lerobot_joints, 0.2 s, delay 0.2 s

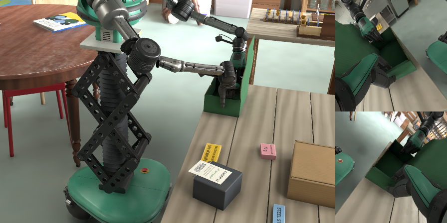R joints 53 37 -70 73 99 -58 -70, 483 -110 852, 0 3 -100, 3 100 3, 0, tips 16 38 124, 16 57 126, 7 45 62, -10 42 56, -22 41 51. L joints 44 30 -51 68 87 -70 -73, 491 113 852, -1 -3 -100, 1 100 -3, 0, tips 15 -34 123, 18 -53 126, 7 -45 62, -10 -43 56, -22 -42 51. Torso joints 358. Base. Camera 608 -1784 1710, -18 86 -48, 97 23 3
{"right_j1.pos": 52.6, "right_j2.pos": 36.8, "right_j3.pos": -69.7, "right_j4.pos": 72.8, "right_j5.pos": 99.1, "right_j6.pos": -58.1, "right_j7.pos": -69.8, "right_grip.pos": 0, "right_thumb_x.pos": 16.2, "right_thumb_y.pos": 37.9, "right_thumb_z.pos": 124.2, "right_index_x.pos": 15.9, "right_index_y.pos": 56.5, "right_index_z.pos": 125.7, "right_middle_x.pos": 6.7, "right_middle_y.pos": 44.8, "right_middle_z.pos": 62.0, "right_ring_x.pos": -10.5, "right_ring_y.pos": 42.0, "right_ring_z.pos": 56.1, "right_little_x.pos": -21.9, "right_little_y.pos": 41.5, "right_little_z.pos": 50.8, "left_j1.pos": 44.2, "left_j2.pos": 29.8, "left_j3.pos": -51.2, "left_j4.pos": 67.8, "left_j5.pos": 86.8, "left_j6.pos": -69.6, "left_j7.pos": -73.2, "left_grip.pos": 0, "left_thumb_x.pos": 14.9, "left_thumb_y.pos": -34.5, "left_thumb_z.pos": 123.4, "left_index_x.pos": 17.6, "left_index_y.pos": -53.2, "left_index_z.pos": 125.6, "left_middle_x.pos": 6.7, "left_middle_y.pos": -45.3, "left_middle_z.pos": 62.2, "left_ring_x.pos": -10.3, "left_ring_y.pos": -42.5, "left_ring_z.pos": 55.7, "left_little_x.pos": -21.9, "left_little_y.pos": -41.6, "left_little_z.pos": 50.9, "t1.pos": 358.0, "forward.pos": 0.0, "left.pos": 0.0, "turn_left.pos": 0.0}

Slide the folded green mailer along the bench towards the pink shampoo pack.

{"right_j1.pos": 53.4, "right_j2.pos": 34.1, "right_j3.pos": -69.3, "right_j4.pos": 67.7, "right_j5.pos": 99.5, "right_j6.pos": -59.5, "right_j7.pos": -72.5, "right_grip.pos": 1, "right_thumb_x.pos": 15.3, "right_thumb_y.pos": 55.5, "right_thumb_z.pos": 117.3, "right_index_x.pos": 19.9, "right_index_y.pos": 37.5, "right_index_z.pos": 117.6, "right_middle_x.pos": 6.6, "right_middle_y.pos": 44.6, "right_middle_z.pos": 63.2, "right_ring_x.pos": -10.7, "right_ring_y.pos": 42.2, "right_ring_z.pos": 55.9, "right_little_x.pos": -21.5, "right_little_y.pos": 41.5, "right_little_z.pos": 50.7, "left_j1.pos": 44.4, "left_j2.pos": 29.6, "left_j3.pos": -51.3, "left_j4.pos": 67.2, "left_j5.pos": 86.5, "left_j6.pos": -69.5, "left_j7.pos": -73.4, "left_grip.pos": 0, "left_thumb_x.pos": 20.4, "left_thumb_y.pos": -49.5, "left_thumb_z.pos": 118.3, "left_index_x.pos": 19.6, "left_index_y.pos": -35.8, "left_index_z.pos": 118.1, "left_middle_x.pos": 6.7, "left_middle_y.pos": -45.2, "left_middle_z.pos": 62.2, "left_ring_x.pos": -10.6, "left_ring_y.pos": -42.1, "left_ring_z.pos": 56.0, "left_little_x.pos": -21.5, "left_little_y.pos": -41.5, "left_little_z.pos": 50.9, "t1.pos": 357.7, "forward.pos": 0.1, "left.pos": 0.0, "turn_left.pos": 0.0}
